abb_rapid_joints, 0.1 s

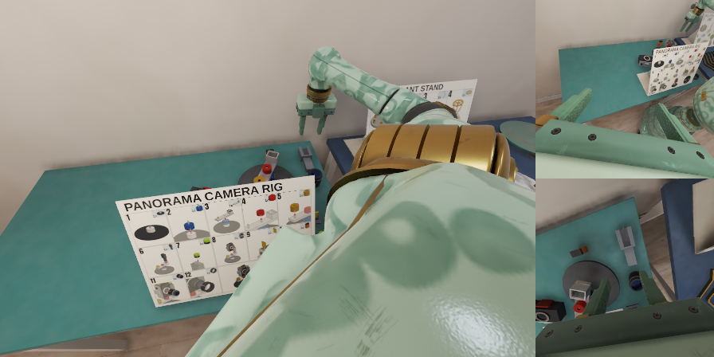R joints -17 68 31 90 111 -120 -101, 311 -616 178, 0 1 -100, -76 -65 -1, 51. L joints 69 67 -41 93 -91 98 -79, 490 311 411, 23 -73 -65, -96 -29 -2, 110. Torso joints 389. Base. Head -54 50. Camera 93 -62 621, 37 -52 -77, -81 -58 0
T_ROB_R: MoveAbsJ [-17.0,67.6,30.7,90.1,110.6,-119.5,-100.8], vmax, fine, tool0;
T_ROB_R: g_MoveTo 51.0;
T_ROB_L: MoveAbsJ [69.1,67.4,-41.3,93.0,-91.3,98.1,-78.7], vmax, fine, tool0;
T_ROB_L: g_MoveTo 110.0;
Set_torso [388.7];
Set_base [0.0,0.0,0.0];
Set_head [-54.3,50.5];

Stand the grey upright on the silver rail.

T_ROB_R: MoveAbsJ [-18.4,67.0,32.7,89.9,109.7,-121.4,-104.1], vmax, fine, tool0;
Set_base [0.0,-0.3,0.0];
